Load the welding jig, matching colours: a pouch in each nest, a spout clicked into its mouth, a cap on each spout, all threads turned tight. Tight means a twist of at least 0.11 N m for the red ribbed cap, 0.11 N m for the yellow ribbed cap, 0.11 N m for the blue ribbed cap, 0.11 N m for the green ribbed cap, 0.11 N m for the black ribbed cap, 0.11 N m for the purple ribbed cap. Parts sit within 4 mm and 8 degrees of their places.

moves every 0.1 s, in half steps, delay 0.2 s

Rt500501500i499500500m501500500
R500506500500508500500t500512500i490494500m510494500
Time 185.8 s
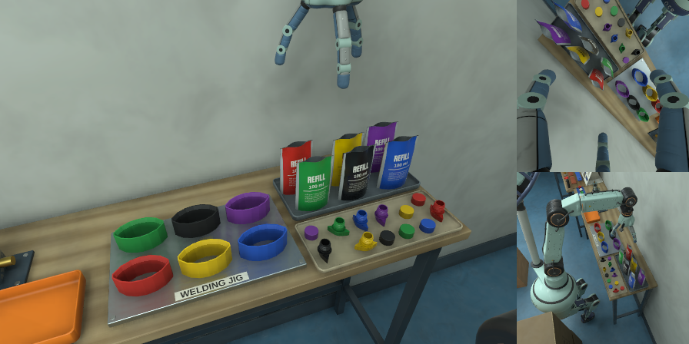C536 R528546393500600500422500437142t500418647i571541647m429541647e550486309

R498516499500522500500
R498524499500536500500t500510499i491495499m509495499
R498530499500546500500t500507499i491495499m509495499
R497532497500550500500t500506500i490495500m510495500
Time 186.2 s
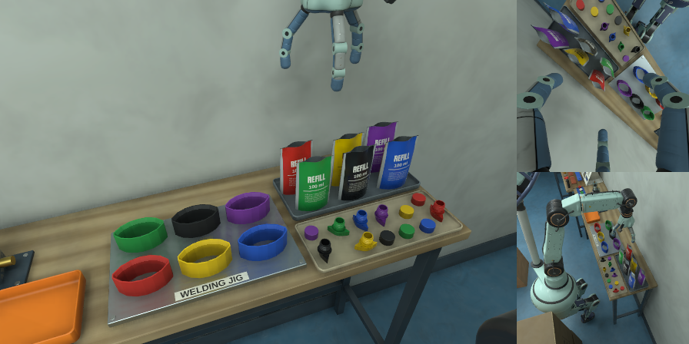C536 R528548393500600500415500447125t500429647i561535647m439535647e550486309

R497532497500550500500t500505500i490494500m510494500
R498532496500550500500t500506500i489494500m511494500
R500534497500552500500t500507500i490494500m510494500
R498532499500552500500t500508500i490494500m510494500
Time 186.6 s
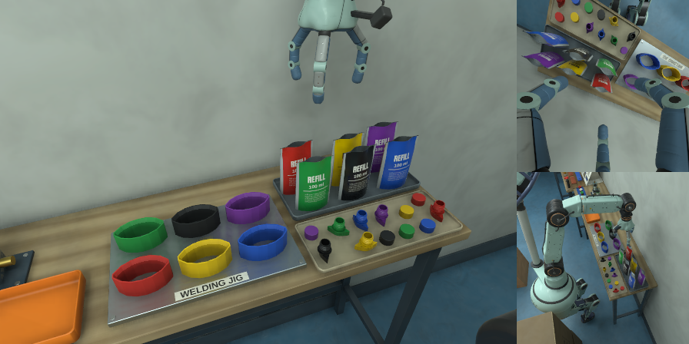C536 R527555392500600500402500481103t500437647i550529647m450529647e550486309

R497532497500552500500t500509500i490494500m510494500
R497534497500552500500t500509500i490494500m510494500
R498534499500552500500t500509500i491495500m509495500
R498534499500552500500t500511500i496497500m504497500
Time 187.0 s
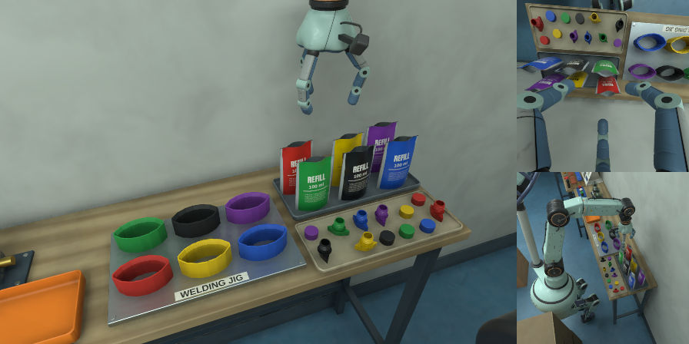C536 R527561392500600500401500515081t500446646i539523647m461523647e550486309

R497532497500550500500t500512500i497498500m503498500
R498532496500552500500t500501500i498499500m502499500
R497532497500552500500t500511497i482490494m518490494
R497534497500552500500t500505500i499500500m501500500
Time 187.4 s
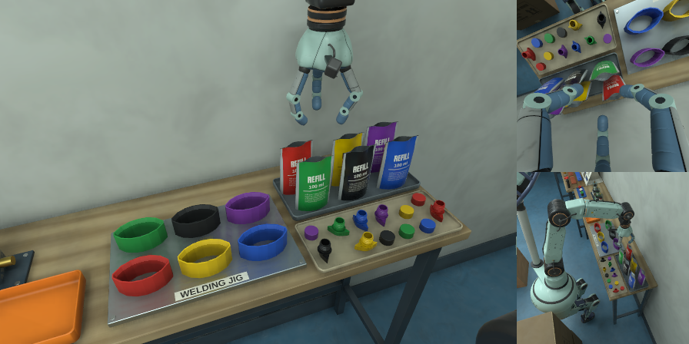C536 R526569391500600500417500556059t500461647i531518647m469518647e549487310

R498534499500552500500t500516496i485491494m515491494
R500532497500550500500t500499501i508505502m492505502
R500532497500550500500i508504502
R498532499500544500500m490506503
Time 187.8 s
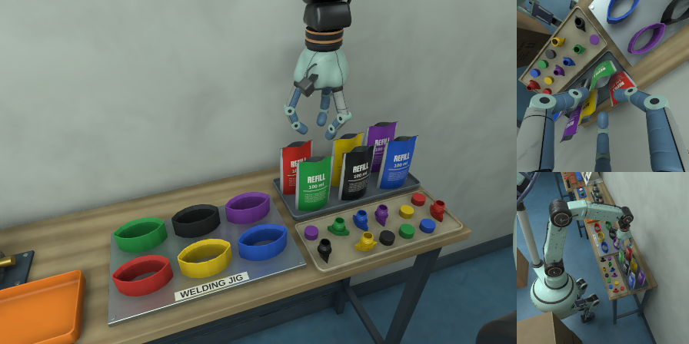C536 R526576391500600500441500581040t500469645i523513645m477513645e548487312

R498532499500534500500
R498530499500520500500
R500522500
R500514500
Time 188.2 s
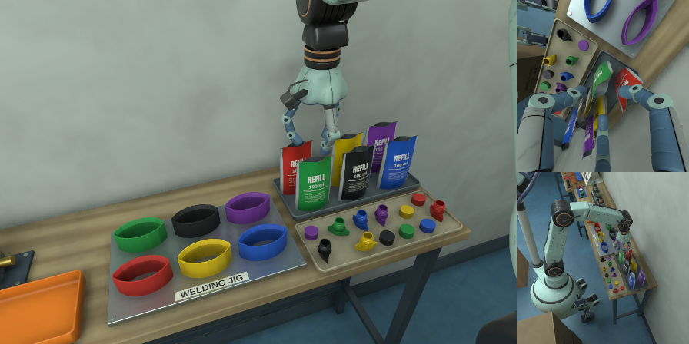C536 R525583390500600500470500595053t500465646i530517646m471517646e548488314

hold
hold
hold
hold
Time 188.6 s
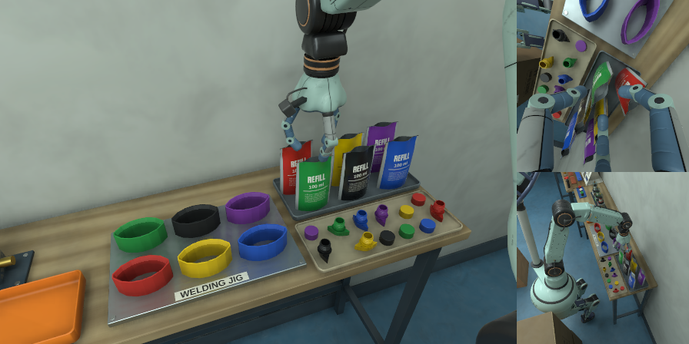C536 R525586391500600500473500596054t500465646i530517646m470517646e547489315

R500522500t500504500i496498500m504498500
R500542500
R500546500t500504500i496498500m504498500
R498538499t500504500i496498500m504497500
R500526497t500504500i496498500m504497500
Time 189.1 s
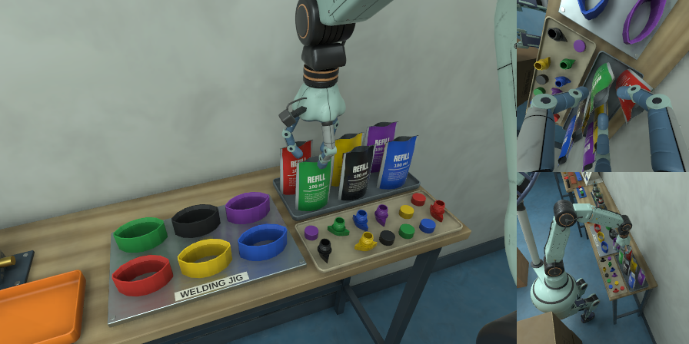C536 R525592391500600500473500596047t500469646i527516646m473516646e547489317

R500514500t500504500i496498500m504498500
R500506500t500504500i496498500m504498500
R500502500t500504500i496498500m504498500
Rt500504500i496498500m504498500
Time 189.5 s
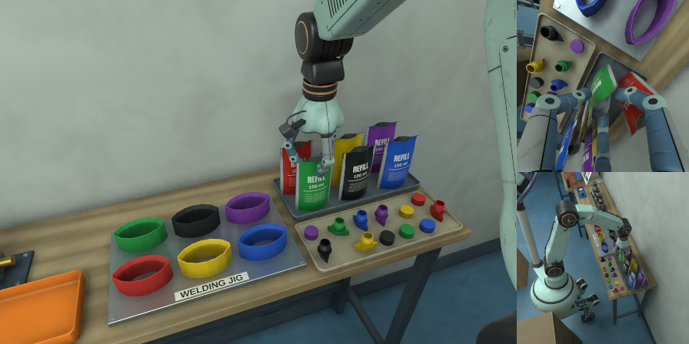C536 R525597390500600500473500596037t500473646i523513646m478513646e546491319

Rt500504500i496498500m504498500
Rt500501500i496497500m504497500
Ri498498499m502498499
Rt500504498i495496497m505496497
Rt500506498i495496497
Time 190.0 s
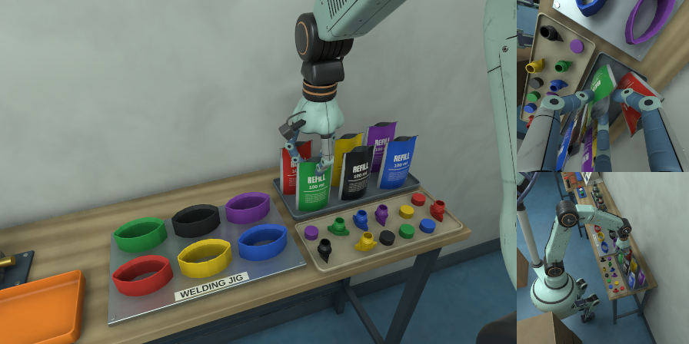C536 R525597390500600500473500596029t500477646i519512647m481511647e546491319

Rt500507498m505496498
hold
R500496500m504496498
R497478500
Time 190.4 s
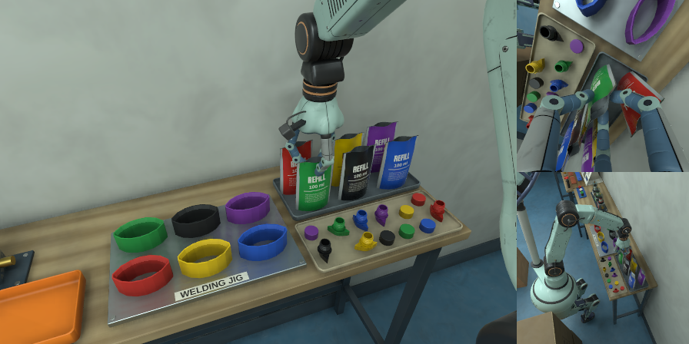C536 R525597390500600500473500596025t500478646i517510646m484510646e546491319

R493458499
R470446492
R442442484
R419446477
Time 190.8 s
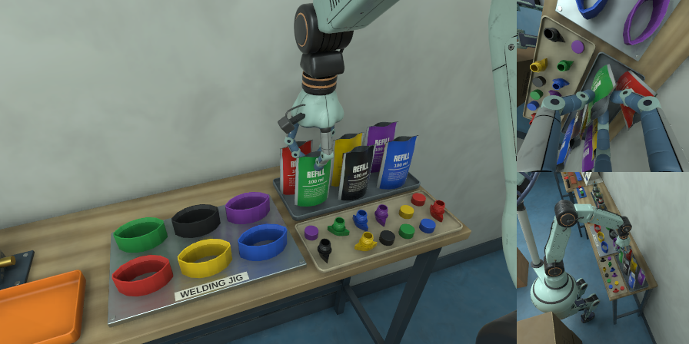C536 R525594390500600500473500596024t500478646i517510646m484510646e546490317

R404456473
R400472472
R397486472499498502500t500505498i498496499m502496499
R391496469
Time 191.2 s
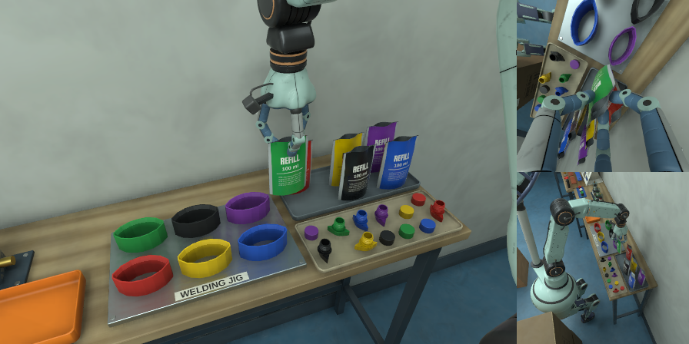C536 R508581386500600500473500596023t500479646i516510645m484510645e544489313

R393500471500498500500
R393502471
R394502469
R396502471500498503500
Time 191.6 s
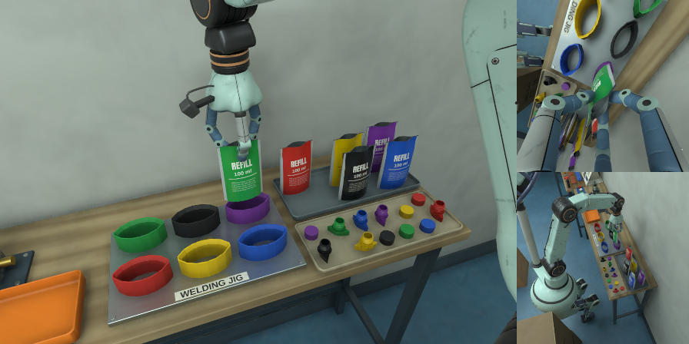C536 R486579379501600500472500596023t500479646i516509645m484509646e537491315

R393502471
R391502469499498502500
R396502471
R400502472
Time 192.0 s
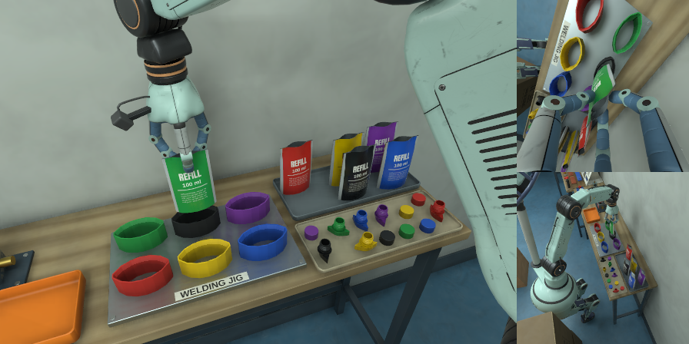C536 R465579374501600500471500596023t500479646i516509645m484509646e526497318

R413504475502498501500
R443514483t500506497i499497499m502495498
R472520492
R493514499
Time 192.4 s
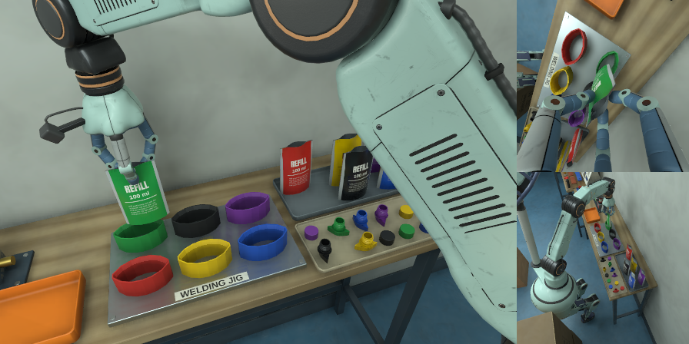C536 R441580367501600500470500595022t500479646i516509645m484509646e512507320

Rt500505498
R500500500499500502500
R500500500
hold
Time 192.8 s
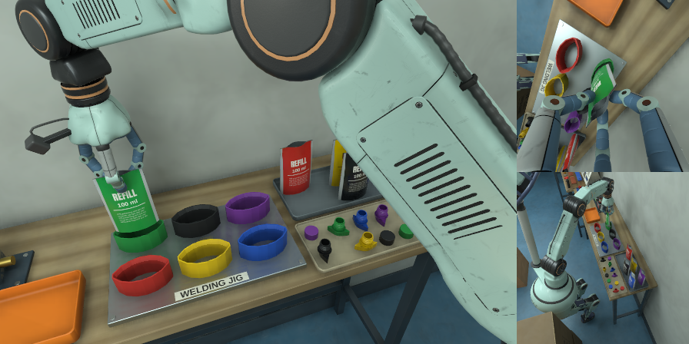C536 R438583366500600500470500595022t500479646i516509645m484508645e510509320

hold
hold
R500506503500500503500
R500514506
R502520504
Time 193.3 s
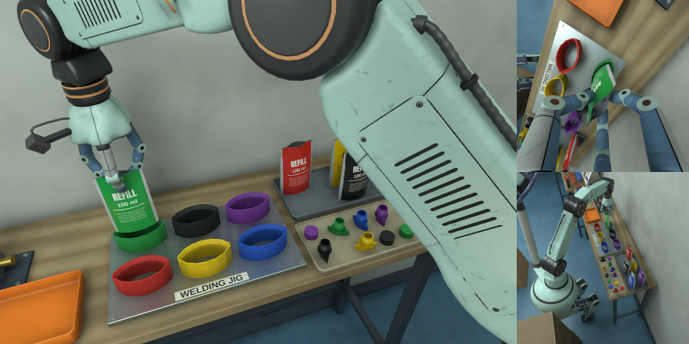C536 R438583366500600500470500595022t500479646i516509645m484508645e510509320

R500528503
R500540500
R500548500
R500538500502500501500
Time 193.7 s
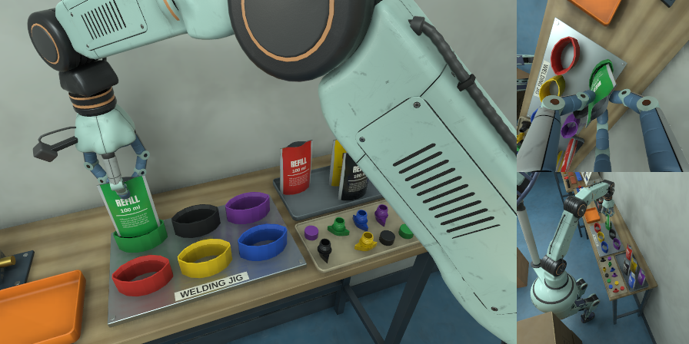C536 R437588367499600500470500595022t500479646i516509645m484508645e510509321

R502524501
hold
R501502498
hold
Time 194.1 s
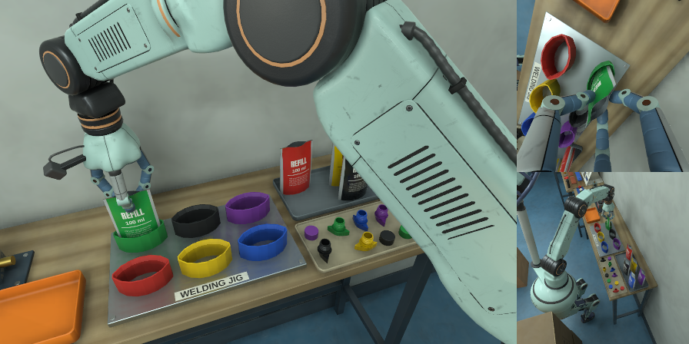C536 R437595367498600500470499595022t500479646i516509645m484508645e509511322

hold
R499502502t500504498i500498499m501498499
Rt500501500i500499500m500499500
R500500500t500499500i501501500m499501500
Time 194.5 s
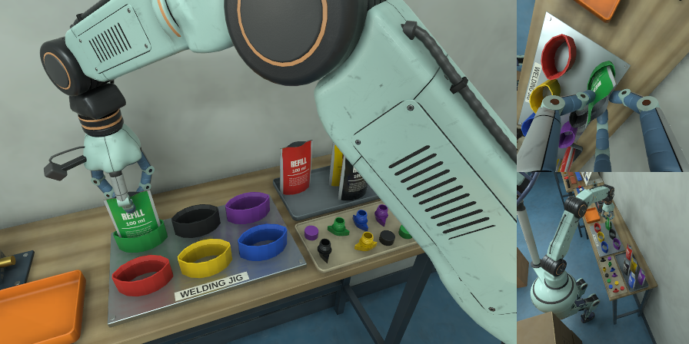C536 R438595367498600501470499595022t500479646i516509645m484508645e509510322

R500496500t500497500i503502500m497502500
R500476500t500495500i505503500m495502500
R506456502t500486500i513507501m487507501
R528452514t500490501
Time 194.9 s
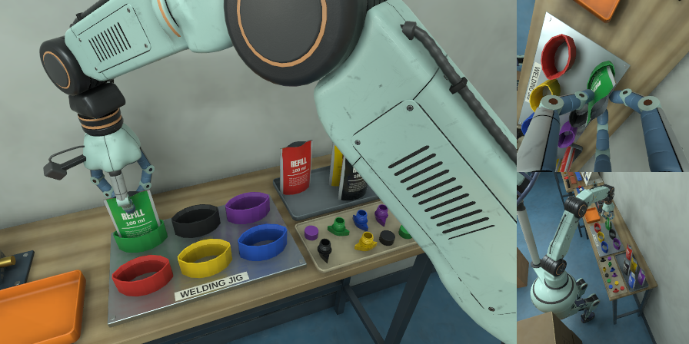C536 R438595367498600500470499595027t500476646i518510645m482510645e509510322

R554460526498498499500m492506501
R578474538m496503500
R593486546500496500500i502501500
R598492548
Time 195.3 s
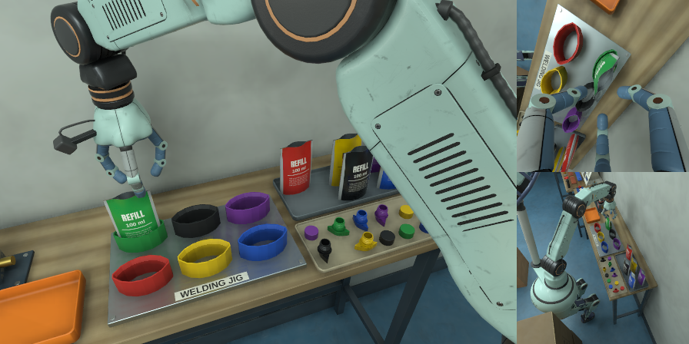C536 R444586370498600500469499595051t500466647i529516646m471516646e514506321

R600494547500498497500
R600496547500496497500
R601496548
R601496548501496498500
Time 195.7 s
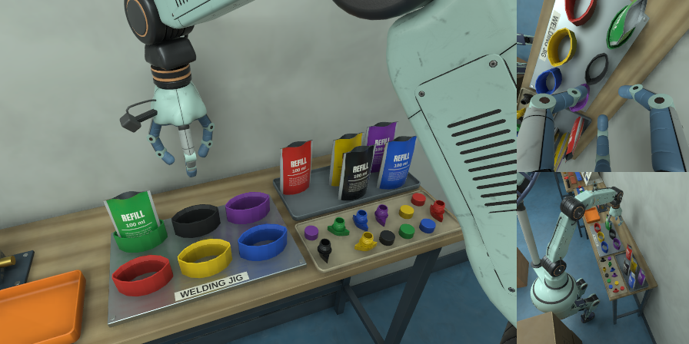C536 R467584381499600500467500594054t500465647i530517646m470517646e525499321

R598496548
R598496548500498497500
R598496548500496497500
R600496547
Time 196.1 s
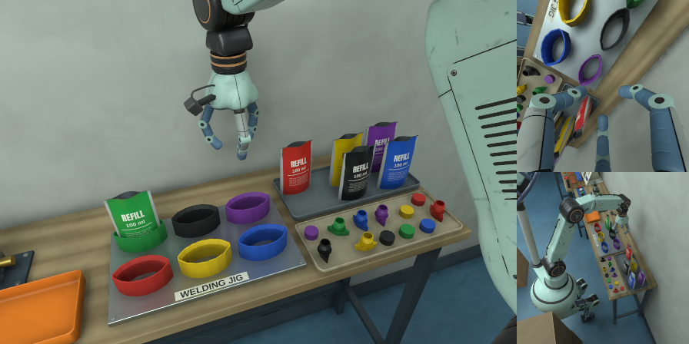C536 R489583391499600500464499593054t500465647i530517646m470517646e534496322

R597496547501498498500
R584500541501496498500
R565506532
R537518519
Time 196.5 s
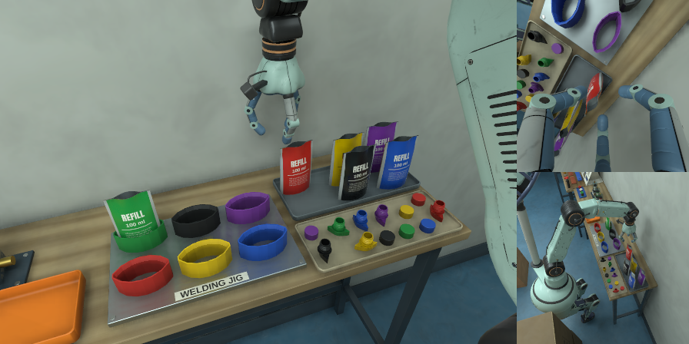C536 R508582400499600500462500593054t500465647i530517646m470517646e541495324

R513528506
R503522500
hold
hold
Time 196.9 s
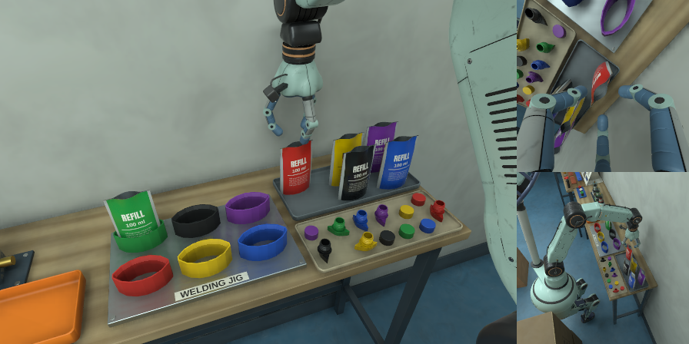C536 R517585405499600500461500592054t500466647i530517646m470517646e543495327

hold
hold
R500522500t500505500i496498500m504498500
R502542501
R502546501498500499500t500505500i496498500m504498500
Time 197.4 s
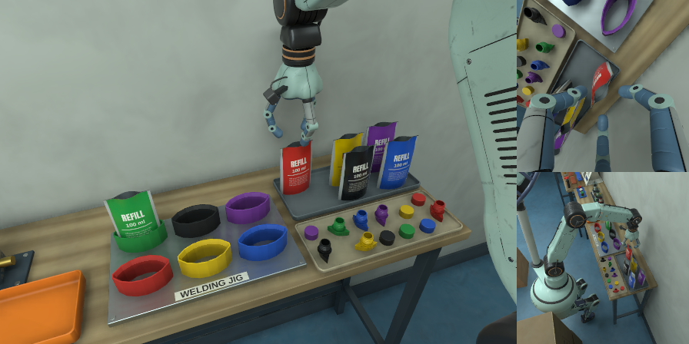C536 R517587405500600500461499592054t500466647i530517646m470517646e543496327

R500538500t500505500i496498500m504498500
R498526499t500505500i496498500m504498500
R500514500t500505500i496498500m504498500
R500506500t500505500i496498500m504498500
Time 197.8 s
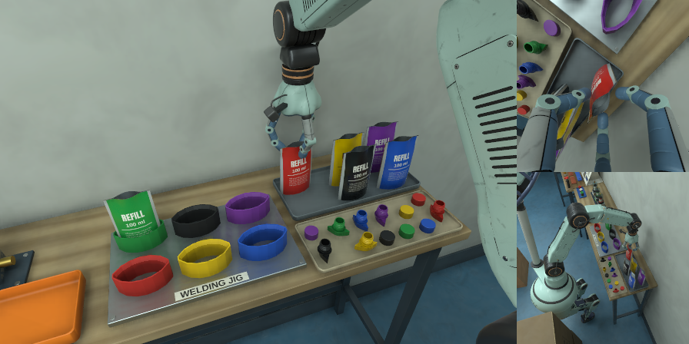C536 R517596405500600500461500592041t500473647i525515646m475515646e542498330

Rt500505500i496498500m504498500
Rt500505500i496498500m504498500
Rt500501500i499499500m504497500
Rt500503498i497498498m503498498
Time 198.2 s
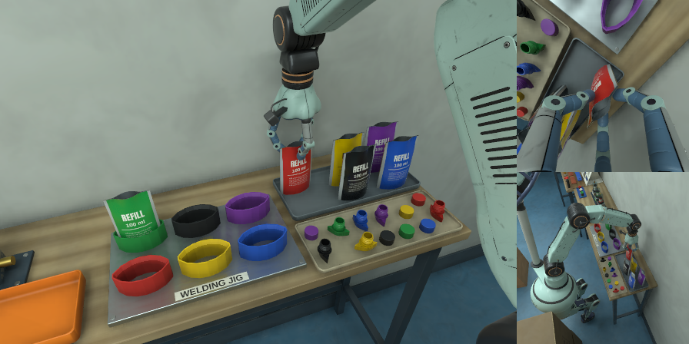C536 R517597405500600500461500592031t500479647i521513647m479513647e541498331

Rt500506497i493495497m506496497
Ri494496497
Rt500506498i495496498
hold
Rt500506498i497496499m503496499
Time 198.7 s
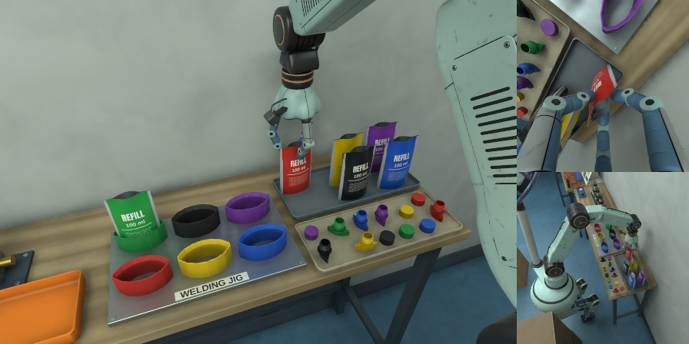C536 R517597405500600500461500592027t500479646i519512646m481512646e541498331

R500496500
R498480499
R495462496
R479452482
R461450466500502500500
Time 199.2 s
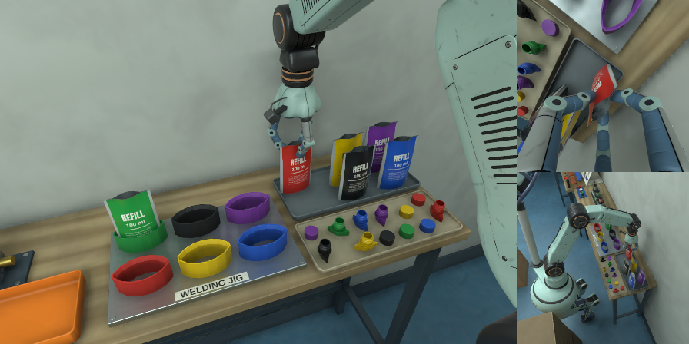C536 R517596405500600500461500592026t500480646i518511646m482511646e542498330

R443450450
R434454442500502500500
R425466437500502500500
R424480434499504502500
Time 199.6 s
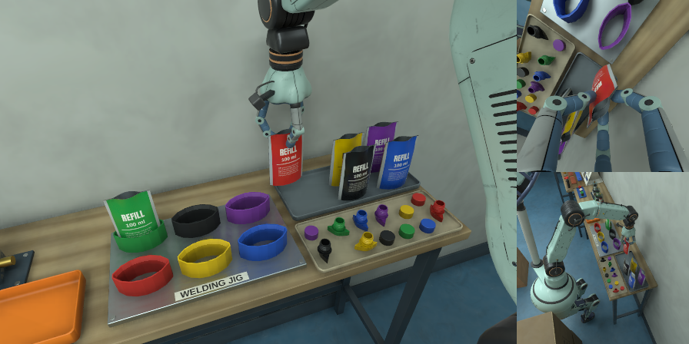C536 R509585398500600500462500592025t500480646i518511646m482511646e541494323

R421490432
R421496432499502502500
R421498432500502500500
R420500431
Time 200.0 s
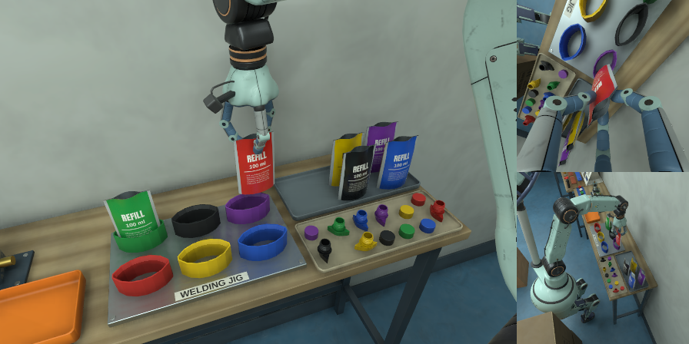C536 R493580384500600500464500593025t500481646i518511646m482511646e539491316

R421502432499502502500
R421502432499504502500
R423500433499504502500i498496498m502496498
R421500432
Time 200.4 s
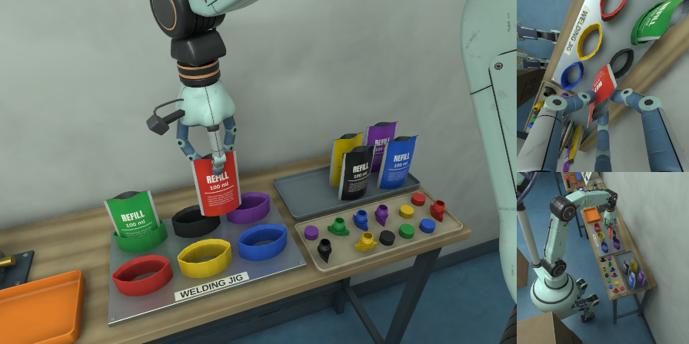C536 R476580369501600501465500594025t500481646i518511646m482511646e535491312

R421500432499502502500
R423500433499504502500
R429502438
R440504448500502500500
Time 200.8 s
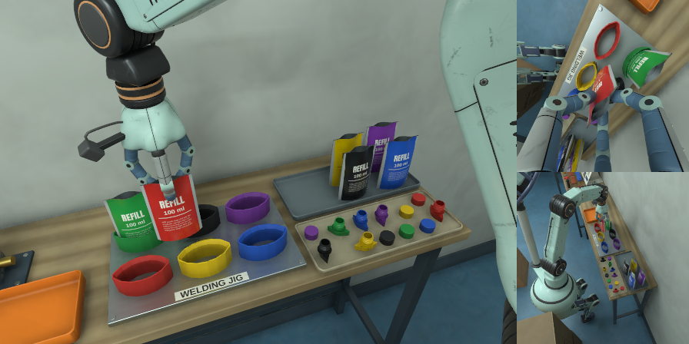C536 R459580354500600501467500595025t500481646i518510645m482510645e529493310

R461512463
R483520483
R495514496499500502500
hold
